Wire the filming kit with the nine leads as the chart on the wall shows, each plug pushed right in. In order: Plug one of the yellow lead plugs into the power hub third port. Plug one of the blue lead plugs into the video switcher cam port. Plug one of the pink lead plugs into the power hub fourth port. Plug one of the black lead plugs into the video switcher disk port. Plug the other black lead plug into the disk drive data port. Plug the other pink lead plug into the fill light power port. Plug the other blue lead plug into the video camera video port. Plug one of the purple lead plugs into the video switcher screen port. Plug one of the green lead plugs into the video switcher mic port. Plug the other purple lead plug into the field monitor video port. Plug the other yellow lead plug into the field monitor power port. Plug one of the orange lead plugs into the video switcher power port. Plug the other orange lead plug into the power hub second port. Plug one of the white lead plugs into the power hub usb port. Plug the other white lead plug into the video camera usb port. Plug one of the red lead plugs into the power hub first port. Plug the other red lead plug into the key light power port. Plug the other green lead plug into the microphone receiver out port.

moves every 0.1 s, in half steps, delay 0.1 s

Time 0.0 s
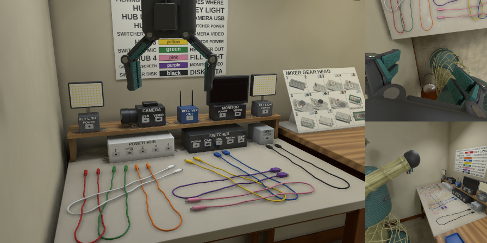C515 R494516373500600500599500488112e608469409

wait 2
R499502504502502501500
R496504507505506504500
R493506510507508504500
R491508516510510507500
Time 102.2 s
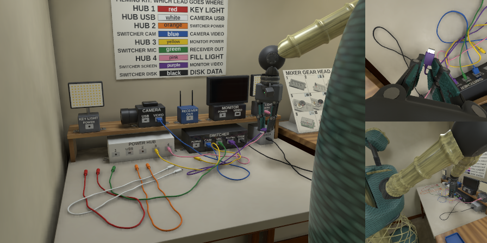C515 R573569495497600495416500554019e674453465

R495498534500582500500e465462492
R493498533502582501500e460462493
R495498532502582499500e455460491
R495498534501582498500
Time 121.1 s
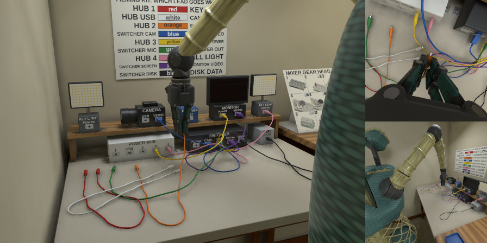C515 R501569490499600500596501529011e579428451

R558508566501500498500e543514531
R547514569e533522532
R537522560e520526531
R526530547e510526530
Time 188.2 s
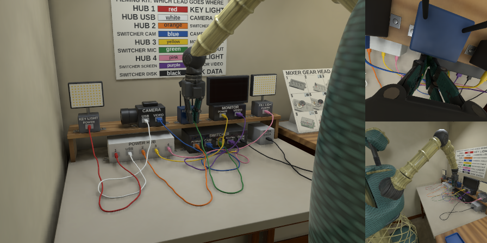C515 R510570527499600505596500529010e582437462

R496498513
hold
hold
R498500508
R499500504502500501513
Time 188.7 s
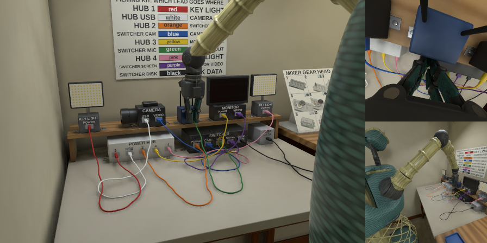C515 R510570528499600505596500529010e582438463

hold
R500500500
hold
R501494496
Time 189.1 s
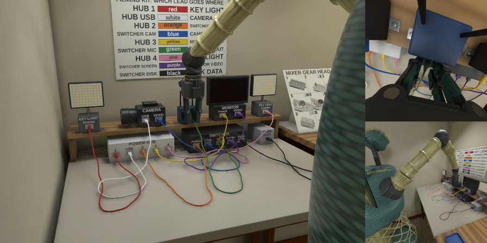C515 R509570529499600505596500529024e582438463

R502482492
R504470485500500500505
R511468461
R519472439500502500505
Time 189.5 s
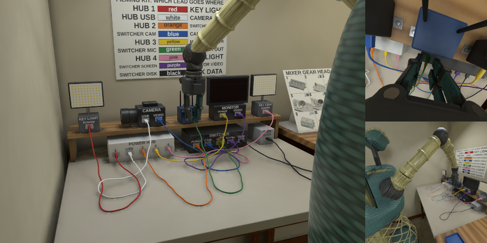C515 R510565526498600506596500529029e583435461

R534472422502508501500e523442448
R551468415504518499540e528430431
R574454429506534500500e528424416
R592442455506546500536
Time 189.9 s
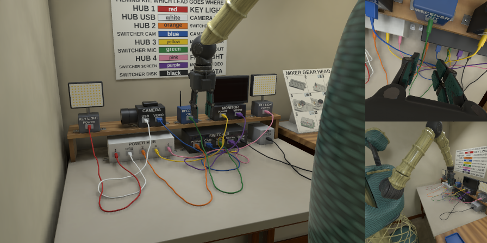C515 R519559509499600509598500519053e588422449

R600440493506546500500
R605448525506538500517
R600458543504532499500
R593462545503528497518e540484484
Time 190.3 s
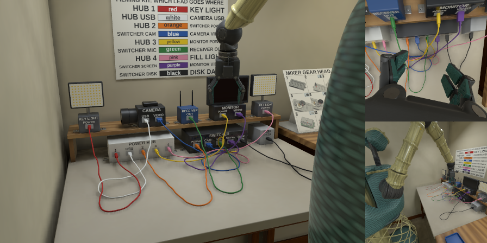C515 R541547509501599514599501487095e596409433

R577468538503522497500e530488488
R560474529503518497506e520490489
R542482522502512499500e510494493
R525488515502508499500e504496495
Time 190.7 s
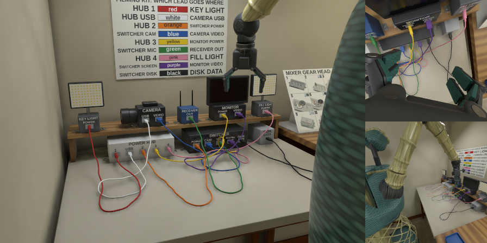C515 R557540516504599515596500472110e604406430

R512494508501504498500e499500498
Re496500499
hold
hold
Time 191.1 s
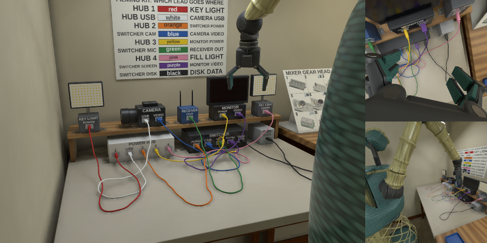C515 R560539518505599516595500470110e605405429

hold
hold
hold
hold
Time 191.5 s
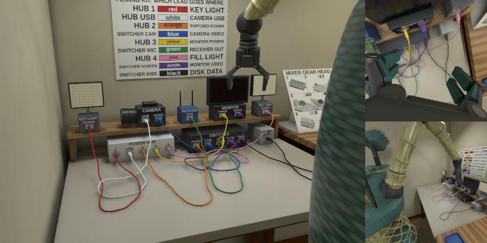C515 R560539518505599516595500470110e604405429

hold
hold
hold
hold
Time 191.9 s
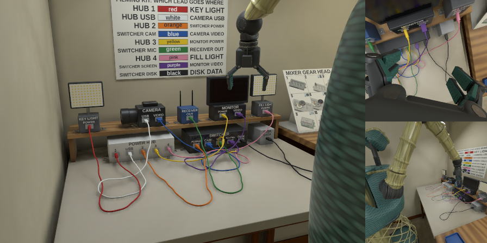C515 R560539518505599516595500470110e604405429

done
